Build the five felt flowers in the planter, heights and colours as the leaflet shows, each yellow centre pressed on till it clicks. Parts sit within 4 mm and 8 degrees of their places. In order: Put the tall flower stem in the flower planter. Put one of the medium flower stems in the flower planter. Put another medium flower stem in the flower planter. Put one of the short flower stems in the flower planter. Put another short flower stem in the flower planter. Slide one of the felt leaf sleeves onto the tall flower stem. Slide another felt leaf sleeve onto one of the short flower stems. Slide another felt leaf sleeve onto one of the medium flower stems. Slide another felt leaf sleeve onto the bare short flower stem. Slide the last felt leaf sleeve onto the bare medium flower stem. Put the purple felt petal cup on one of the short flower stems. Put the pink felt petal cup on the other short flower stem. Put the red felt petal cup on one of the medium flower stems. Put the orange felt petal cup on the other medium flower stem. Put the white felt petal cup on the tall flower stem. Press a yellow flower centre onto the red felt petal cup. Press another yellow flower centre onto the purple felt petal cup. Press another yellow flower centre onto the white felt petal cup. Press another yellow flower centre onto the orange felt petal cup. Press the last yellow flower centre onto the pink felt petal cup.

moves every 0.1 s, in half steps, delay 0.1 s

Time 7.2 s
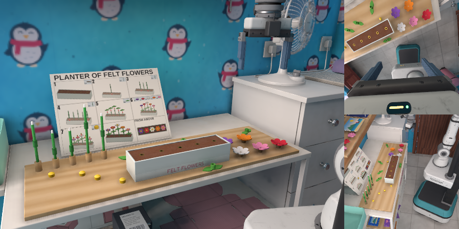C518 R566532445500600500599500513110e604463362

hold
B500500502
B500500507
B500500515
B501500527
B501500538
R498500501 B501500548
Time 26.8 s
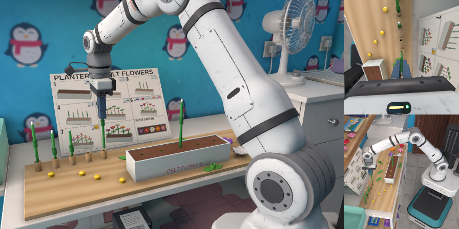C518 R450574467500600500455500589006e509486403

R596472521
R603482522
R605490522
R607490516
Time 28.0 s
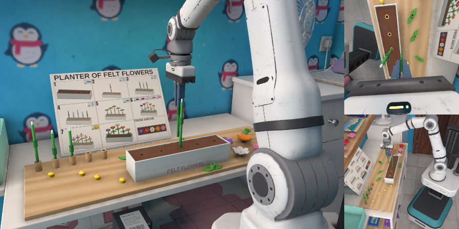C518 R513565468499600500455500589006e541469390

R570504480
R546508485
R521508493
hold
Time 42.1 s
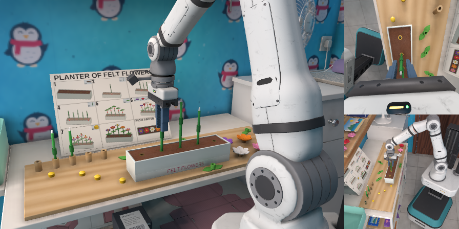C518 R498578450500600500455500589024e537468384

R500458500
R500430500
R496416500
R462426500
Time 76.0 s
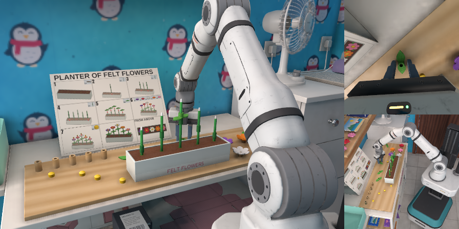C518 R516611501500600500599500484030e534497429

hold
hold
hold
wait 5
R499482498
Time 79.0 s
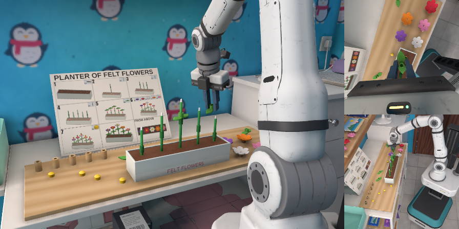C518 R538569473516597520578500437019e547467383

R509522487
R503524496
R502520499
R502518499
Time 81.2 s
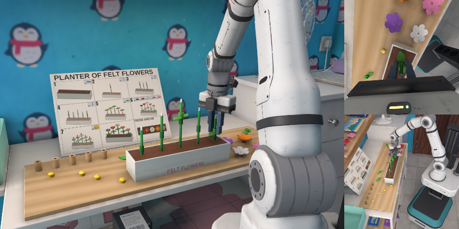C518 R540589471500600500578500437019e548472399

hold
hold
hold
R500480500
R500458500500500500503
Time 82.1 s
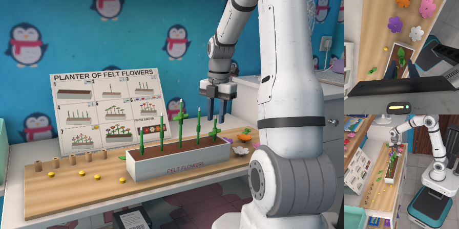C518 R541576471500600500578500437031e549470392

R547496567
R558526581500498500500
R561544588
R561548588
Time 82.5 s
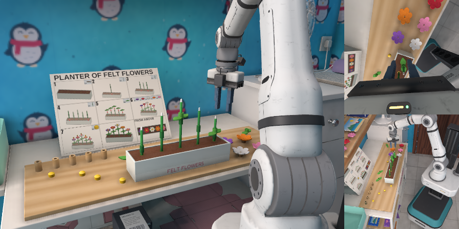C518 R549573483499600500578500438031e552473400

R560550587
R560550587
R560550587
R559552585502498499500
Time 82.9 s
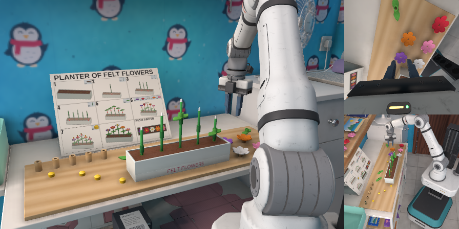C518 R562583501499600499579500438031e557484418

R559552585
R559552585
R556552582
R553552575
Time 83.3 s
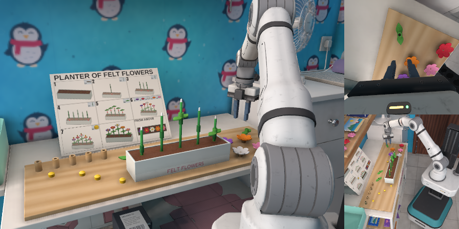C518 R574593518499600499579500439031e563499434

R540544557
R526534536
R513516518
hold
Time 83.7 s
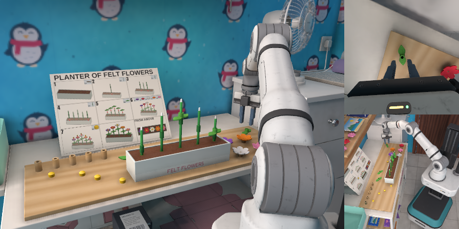C518 R583602530499600500579500439031e567515444

hold
hold
R498500501
R498504501
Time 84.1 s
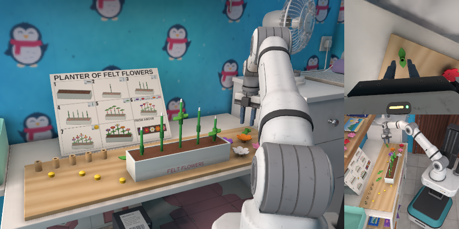C518 R583603531500600500579500439031e568516444

R501520497500498500500
R503536496
R503540496
R501534497
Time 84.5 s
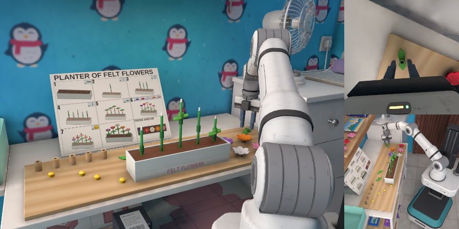C518 R583608531500600500580500439031e568517445

R500518500
hold
R500500500
R499500498500500500488
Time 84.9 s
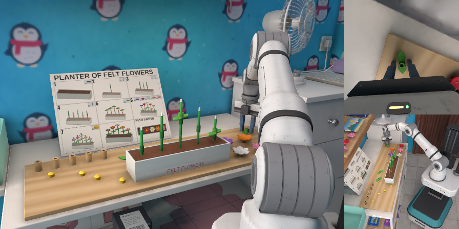C518 R584611531500600500580500439031e568519446

hold
hold
hold
hold
hold
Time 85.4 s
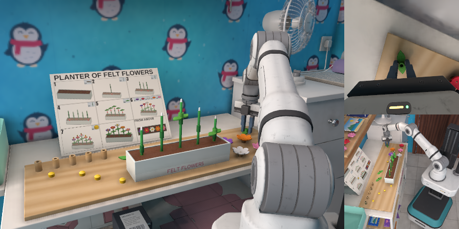C518 R583611531500600500580500439020e568519446

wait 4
R496482497
R491464491
R474448472498500501500
R456442454496500502500
R443438440495500503500
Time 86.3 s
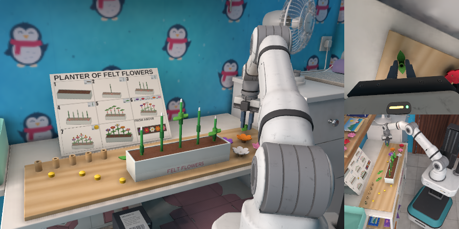C518 R581605528499600500580500439020e567514443

R441438435494500505500
R437440432490502507500
R437440430490502507500
R435442431490500507500
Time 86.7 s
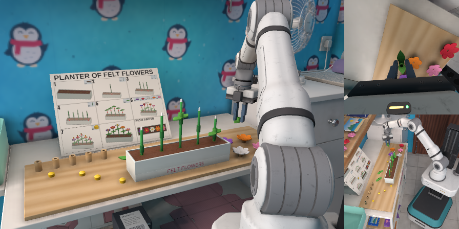C518 R569593515496600495579500439020e561499433

R435442431492500506500
R435444431490502507500
R435442431490502507500
R435444431490500507500
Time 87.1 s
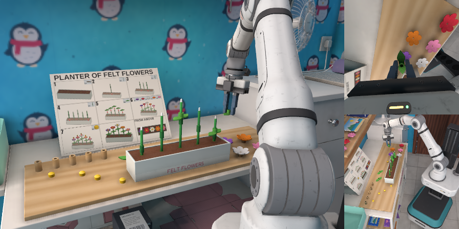C518 R556581501492599490579500439020e556487422

R435444431492500506500
R434444429492500506500
R437444430491502509500
R437448432493502508500
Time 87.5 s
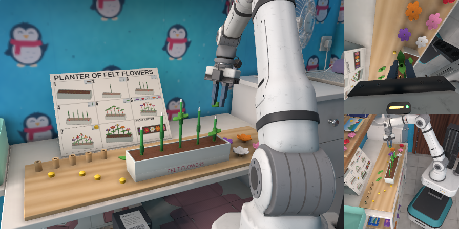C518 R542570487488598484579500438020e551478410

R443456439494500505500
R453468451
R467482467496500502500
R483494483
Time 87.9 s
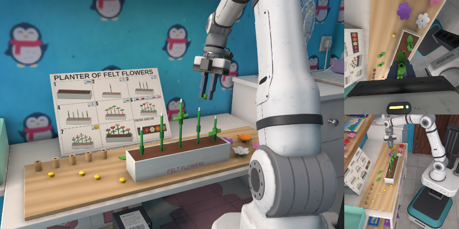C518 R531561474485597481578500438020e549473399

R495498494
hold
hold
R495504480
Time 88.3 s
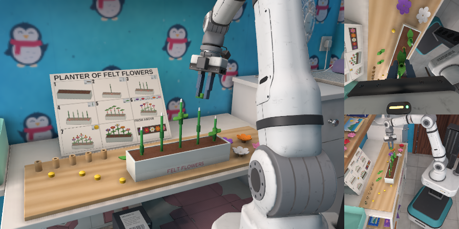C518 R529560472484597480578500438020e548472398

R489508463
R487514458
R489522468
R493526481
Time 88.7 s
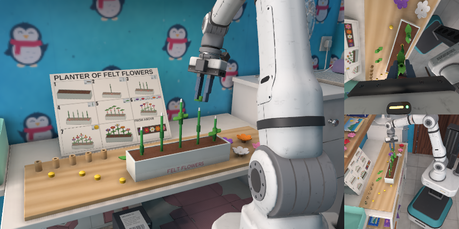C518 R527561466484597480578500438020e548470393

R498522492
R500520500
R500520500502500499500
R500518500512500492500
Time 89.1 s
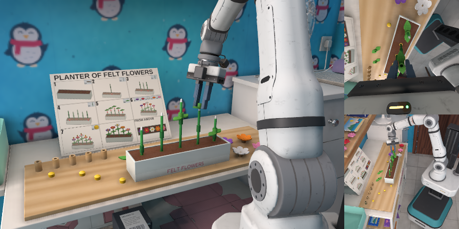C518 R526566464484597480578500438020e548470393

R500514500523500483500
R499512498527500478500
R497512499527500478500
R500518500517500485500
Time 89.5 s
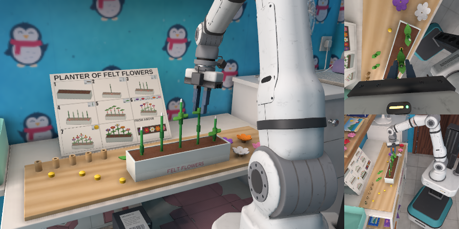C518 R526570464494599492578500438020e547468388

R500526500
R500536500
R500538500
R499532498
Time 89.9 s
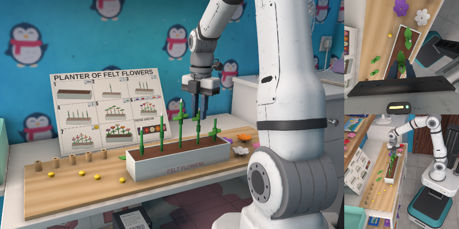C518 R526575464500600500578500438020e545468387

R500524500
hold
hold
hold
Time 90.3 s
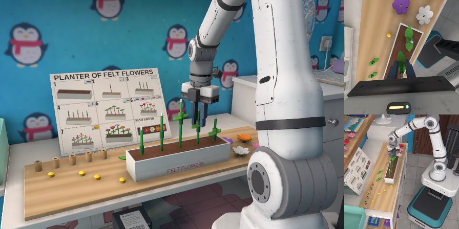C518 R526580464500600500578500438020e545469390

R500500500500500500508
hold
hold
hold
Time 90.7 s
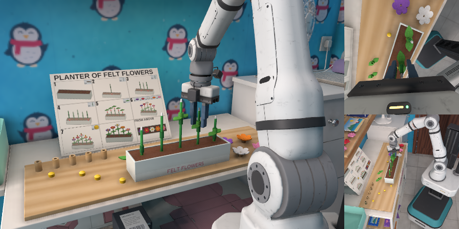C518 R526580464500600500578500438028e545469390

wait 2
R500482500
R500460500
R500432500
R496418502500502500503
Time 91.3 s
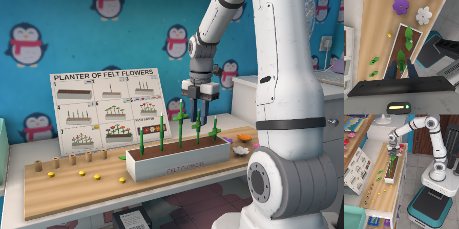C518 R526576464500600500578500438028e545468388

R479420507500508500500
R459440517500514500500
R444478522500524500500
R440514523500532500500
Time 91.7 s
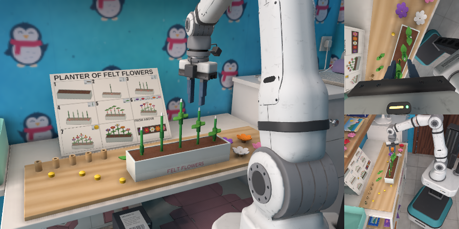C518 R522561465500600500575500434031e546467383

R442536523500538500500
R444542522500538500500
R448546520499538503500
R448548520501538502500
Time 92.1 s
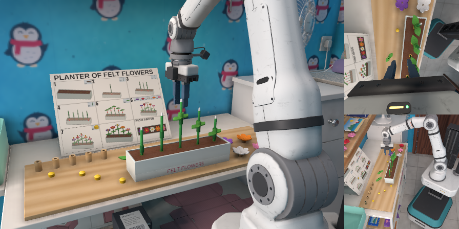C518 R510566470501600500556499417031e540470391

R452550520500538500500
R451550518500538500500
R455554517501538502500
R458556515501538502500
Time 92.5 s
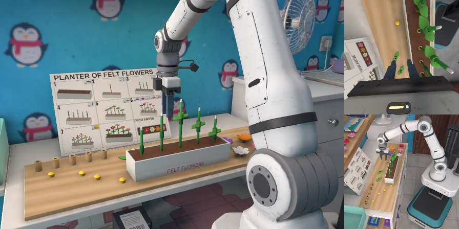C518 R501575474501600500535499406031e533475400

R463558515500538500500
R467562513500538500500
R472568511500536500500
R479568507501532502500
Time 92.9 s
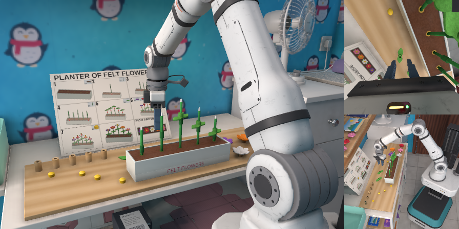C518 R492589477500600499505499400031e527481407

R487562506501522502500
R492550502500512500500
R498530501
R500510500
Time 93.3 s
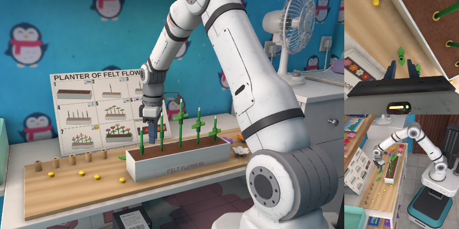C518 R489601479500600499488499401031e523487414

hold
hold
R500520500
R500538500
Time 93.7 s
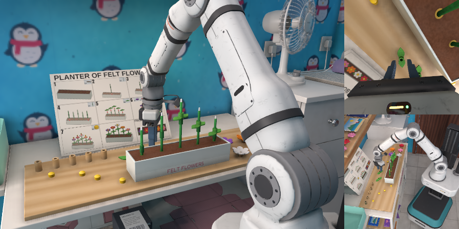C518 R489603479500600500488500401031e522487414

R500544500
R500534500
hold
R500506500
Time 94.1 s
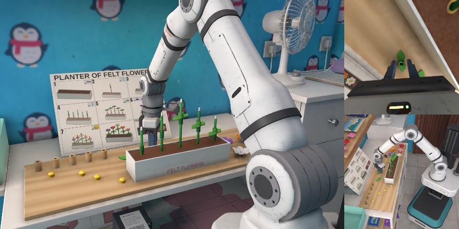C518 R489610479500600499488499401031e521490417

hold
R500500500500500500489
hold
hold
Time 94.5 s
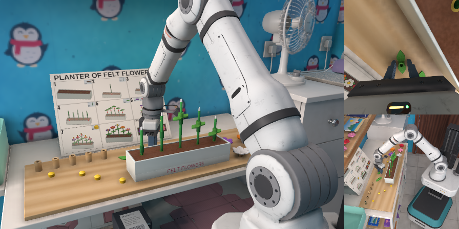C518 R489611479500600499488499401031e521491418

hold
hold
hold
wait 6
R500480500
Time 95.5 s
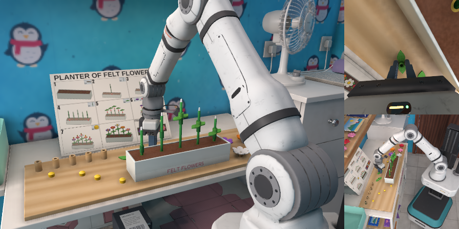C518 R489611479500600499488499401020e521491418

R501460497500498500500
R500442491501488497500
R500438485500478496500
R497442479501470493500
